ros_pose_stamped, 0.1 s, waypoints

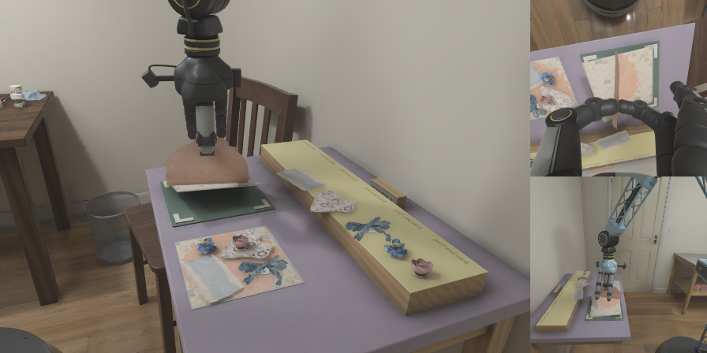R 670 55 116, -1 8 -100, -4 100 8, 0, tips 0 -12 158, 30 94 177, 0 6 160, -30 94 176. Base. Camera 708 -638 373, 10 90 -42, 99 -10 1
pose: {position: {x: 0.6701, y: 0.0547, z: 0.1160}, orientation: {x: 0.020, y: -0.999, z: -0.040, w: 0.005}}
gripper: {position: 0.0000}
thumb: {thumb_x: 0.0000, thumb_y: -0.0124, thumb_z: 0.1576}
index: {index_x: 0.0303, index_y: 0.0941, index_z: 0.1767}
middle: {middle_x: 0.0000, middle_y: 0.0061, middle_z: 0.1603}
ring: {ring_x: -0.0303, ring_y: 0.0944, ring_z: 0.1765}
base: {forward: 0.0000, left: 0.0000, turn_left: 0.000}

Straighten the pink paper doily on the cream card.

pose: {position: {x: 0.6679, y: 0.0797, z: 0.1391}, orientation: {x: 0.055, y: -0.993, z: -0.105, w: 0.008}}
thumb: {thumb_x: 0.0000, thumb_y: -0.0072, thumb_z: 0.1546}
index: {index_x: 0.0303, index_y: 0.0961, index_z: 0.1754}
middle: {middle_x: 0.0000, middle_y: -0.0039, middle_z: 0.1543}
ring: {ring_x: -0.0303, ring_y: 0.0952, ring_z: 0.1761}
